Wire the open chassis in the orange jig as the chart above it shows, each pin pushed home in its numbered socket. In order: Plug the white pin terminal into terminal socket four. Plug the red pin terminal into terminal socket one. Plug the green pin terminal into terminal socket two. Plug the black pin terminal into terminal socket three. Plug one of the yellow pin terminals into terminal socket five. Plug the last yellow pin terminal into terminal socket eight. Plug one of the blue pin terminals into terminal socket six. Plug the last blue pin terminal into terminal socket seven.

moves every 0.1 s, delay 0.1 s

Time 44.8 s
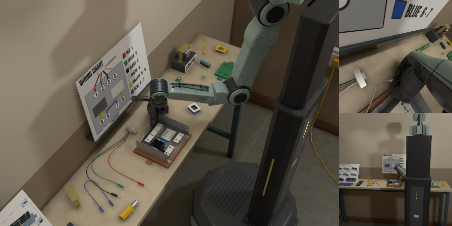C547 R483865579493595470503530595006t522538628i524575630m508552589r487548580e572820585

R502503498
R501503499
hold
R501502500t501500500
hold
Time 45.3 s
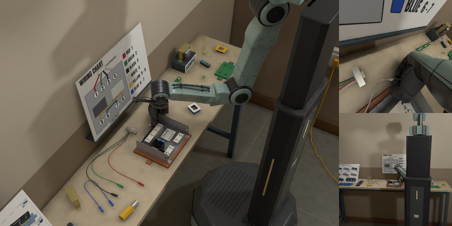C547 R483866578493595470503531595006t523539628i524575630m508552589r487548580e573820585

Rt500500501
Rt500500501
Rt500501501i500498500
Rt500504500i501495500
R500501499
Rt499504500i500495500
Ri500495500
Rt499502500i500495500
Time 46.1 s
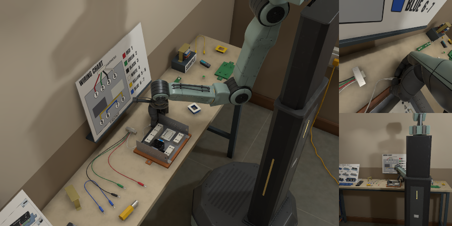C547 R483866578493595470503530595000t523543629i524569631m508552590r487548580e572820585

Rt499503500i501495500
Rt499500499i500499499
Rt500502498i501498498m500500498r500500498
Rt500504497i501496497m500499496r500500496
hold
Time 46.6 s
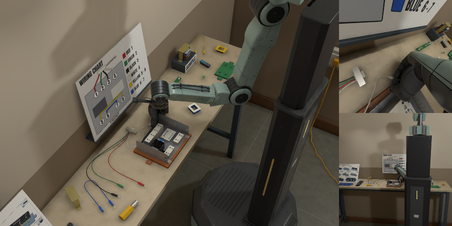C547 R483866578493595470503530595000t523544628i525566630m508552588r487548578e573820585

Rt499503499i500497499m500500496r500500496
Rt499502500i500498499m500500496r500500497
Rt499503499m500500496r500500497
Rt500504499i501497498m500500496r500501497
Rm500500496r500501497
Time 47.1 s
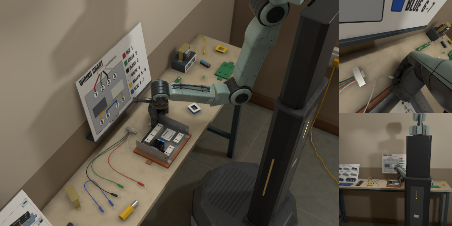C547 R483866578493595470503530595000t523544628i525566631m508552582r487549573e573820585

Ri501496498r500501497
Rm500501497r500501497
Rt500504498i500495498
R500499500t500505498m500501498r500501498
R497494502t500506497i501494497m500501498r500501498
